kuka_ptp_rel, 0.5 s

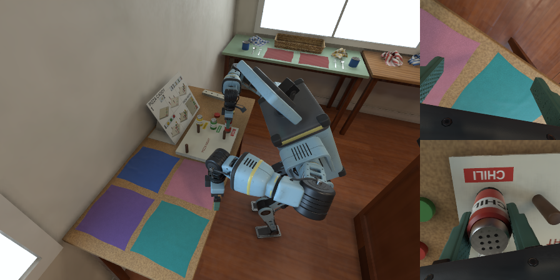R joints 136 54 -91 135 -78 91 -89, 371 -203 885, -1 0 -100, 17 99 0, 42. L joints 0 126 41 105 119 -84 36, 483 353 973, 0 0 -100, 0 100 0, 110. Torso joints 300. Base. Camera 546 836 1749, -5 -72 -69, -100 4 3

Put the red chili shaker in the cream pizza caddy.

R: PTP_REL {A1 -2.08, A2 0.40, A3 -1.10, A4 0.51, A5 -2.85, A6 -1.09, A7 -0.07}
R: GRIP(32.0)
